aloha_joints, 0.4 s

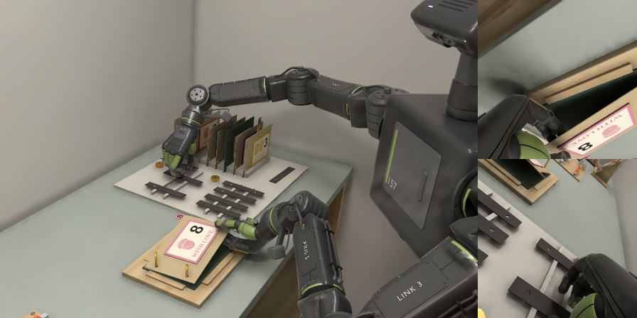R joints 74 73 -88 58 130 -65 -79, 469 -523 878, -1 0 -100, 62 78 0, 17, tips 17 24 107, 17 69 108, 6 44 74, -10 40 66, -21 39 59. L joints 49 6 -83 112 12 -70 -107, 409 -176 920, 82 -57 -5, 20 21 96, 9, tips 14 -35 125, 24 -59 126, 6 -59 126, -10 -42 57, -22 -42 52. Torso joints 415. Base. Camera 567 738 1528, -18 -89 -42, -98 17 7
[0.862, 0.108, -1.440, 1.947, 0.217, -1.230, -1.871, 0.09, 0.014, -0.035, 0.125, 0.024, -0.059, 0.126, 0.006, -0.059, 0.126, -0.010, -0.042, 0.057, -0.022, -0.042, 0.052, 1.290, 1.279, -1.530, 1.020, 2.275, -1.141, -1.385, 0.17, 0.017, 0.024, 0.107, 0.017, 0.069, 0.108, 0.006, 0.044, 0.074, -0.010, 0.040, 0.066, -0.021, 0.039, 0.059, 0.415, 0.000, 0.000, 0.000]

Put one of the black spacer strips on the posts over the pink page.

[0.948, -0.034, -1.430, 1.856, 0.478, -1.408, -1.860, 0.15, 0.015, -0.032, 0.125, 0.024, -0.061, 0.126, 0.006, -0.061, 0.126, -0.010, -0.041, 0.063, -0.022, -0.040, 0.058, 1.243, 1.268, -1.526, 1.006, 2.301, -1.112, -1.420, 0.18, 0.017, 0.025, 0.107, 0.017, 0.069, 0.108, 0.006, 0.043, 0.075, -0.011, 0.040, 0.066, -0.021, 0.039, 0.060, 0.417, 0.000, 0.000, 0.000]
